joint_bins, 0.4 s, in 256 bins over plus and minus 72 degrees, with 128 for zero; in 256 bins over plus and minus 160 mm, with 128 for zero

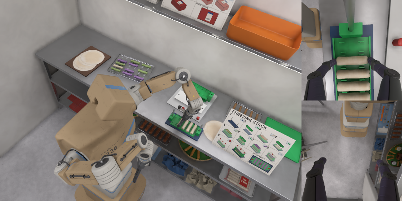R joints 136 -2 -103 107 -61 39 113, 282 -33 242, 0 0 -100, 0 100 0, 126, tips 0 -74 146, 0 74 147. L joints -54 131 11 96 -49 26 35, 295 502 40, -23 0 -97, 1 100 0, 77, tips 0 48 146, 0 -46 146. Torso joints 533. Base. Camera 470 -463 1414, -26 57 -78, 85 52 9

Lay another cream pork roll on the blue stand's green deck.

128 128 128 128 128 128 128 255 128 128 128 128 128 128 128 128 128 128 128 128 128 162 128 132 128 128 124 128 128 128 128 128
